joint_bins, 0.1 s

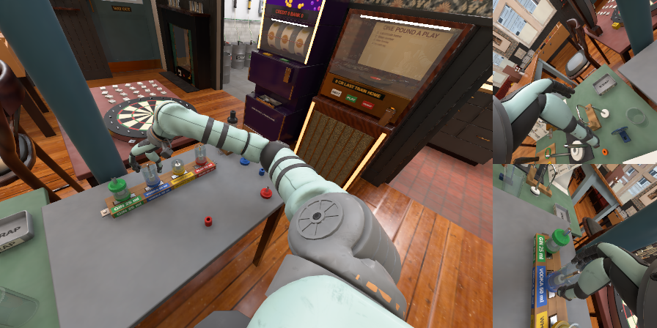R joints 51 56 -28 97 94 -84 24, 566 -230 99, 0 0 -100, 79 61 0, 49, tips 13 8 105, 18 70 106, 3 70 105. L joints 97 75 -61 113 109 -101 93, 516 205 284, 0 0 -100, -100 0 0, 81, tips 13 10 103, 18 -89 104, 3 -90 105. Torso joints 232. Base. Head -52 37. Camera 119 -69 514, 40 -63 -67, -78 -61 11

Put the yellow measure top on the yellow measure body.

129 129 128 128 129 127 129 157 128 128 128 128 128 128 128 128 128 128 128 128 128 128 128 128 255 128 128 128 128 128 128 128 128 128 128 128 128 128 128 128
